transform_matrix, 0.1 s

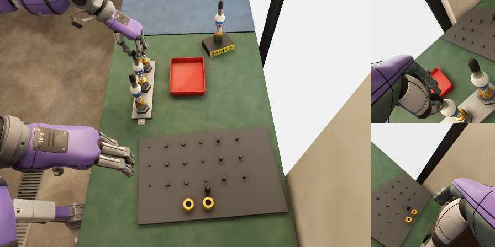R 417 -46 381, 0 0 -100, 100 0 0, 96, tips 15 -12 123, 21 106 124, 4 106 125, -13 107 122. L 487 405 189, 0 0 -100, -93 36 0, 10, tips 15 -34 124, 24 -58 125, 6 -59 125, -11 -43 56. Base. Camera 558 -250 806, 6 51 -86, 98 -18 -4
right matrix: 0.000 1.000 0.002 0.417 1.000 0.000 0.002 -0.046 0.002 0.002 -1.000 0.381; gripper: 0.096; thumb: 0.015 -0.012 0.123; index: 0.021 0.106 0.124; middle: 0.004 0.106 0.125; ring: -0.013 0.107 0.122
left matrix: -0.359 -0.934 0.000 0.487 -0.934 0.359 0.000 0.405 0.000 0.000 -1.000 0.189; gripper: 0.010; thumb: 0.015 -0.034 0.124; index: 0.024 -0.058 0.125; middle: 0.006 -0.059 0.125; ring: -0.011 -0.043 0.056
base: 0.000 0.000 0.000

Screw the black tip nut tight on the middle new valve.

left matrix: -0.688 -0.725 0.000 0.489 -0.725 0.688 0.000 0.406 0.000 0.000 -1.000 0.189; gripper: 0.000; thumb: 0.015 -0.045 0.121; index: 0.023 -0.052 0.123; middle: 0.006 -0.054 0.123
